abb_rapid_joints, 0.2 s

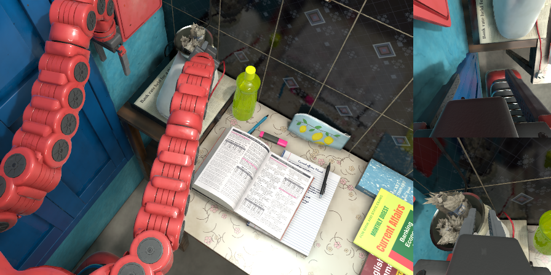R joints 21 29 -22 2 2 -13 27, 895 35 311, 76 34 -55, 11 -90 -42, 21. L joints -32 36 24 5 -14 -40 -21, 677 224 330, 0 0 -100, 0 -100 0, 80. Torso joints 684. Camera 255 -371 1250, 36 23 -90, 55 -83 1
T_ROB_R: MoveAbsJ [21.3,29.4,-21.8,2.0,1.6,-13.2,26.8], vmax, fine, tool0;
T_ROB_R: g_MoveTo 21.0;
T_ROB_L: MoveAbsJ [-32.3,35.6,23.9,4.6,-14.1,-39.6,-21.2], vmax, fine, tool0;
T_ROB_L: g_MoveTo 80.0;
Set_torso [684.3];

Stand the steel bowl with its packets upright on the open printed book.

T_ROB_R: MoveAbsJ [14.1,30.1,-17.3,0.4,5.4,-11.5,23.8], vmax, fine, tool0;
T_ROB_L: MoveAbsJ [-32.2,35.6,23.8,4.5,-14.2,-39.6,-21.2], vmax, fine, tool0;
